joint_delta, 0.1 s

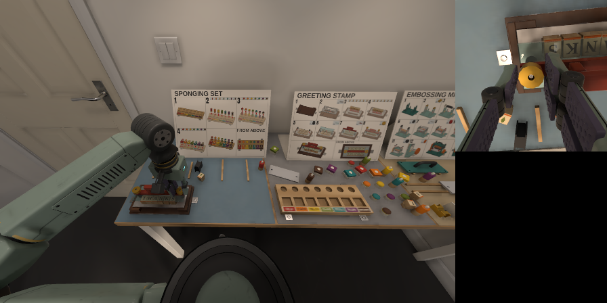R joints -99 94 73 136 75 99 148, 503 163 84, 0 0 -100, 11 99 0, 28. Torso joints 610. Base. Head 0 46. Camera 237 0 541, 70 0 -72, 0 -100 0

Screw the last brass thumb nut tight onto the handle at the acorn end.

R502508482494482508500510 B500500500
